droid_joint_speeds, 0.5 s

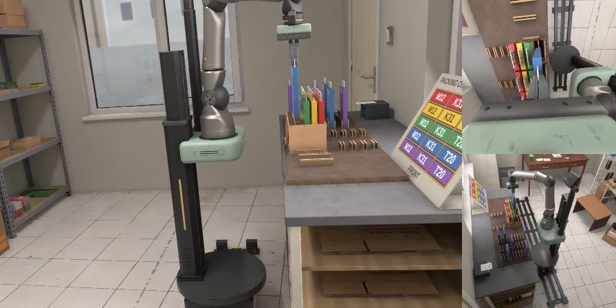R joints 15 0 -22 99 0 81 52, 361 -241 1183, 0 0 -100, -100 -1 0, 1. Torso joints 497. Base. Camera 317 -1680 1251, -13 96 -25, 99 12 -7

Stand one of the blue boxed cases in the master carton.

[0.05, 0.11, -0.05, -0.09, 0.04, -0.01, -0.10, 1.00, 0.000, 0.000, 0.000, 0.000]
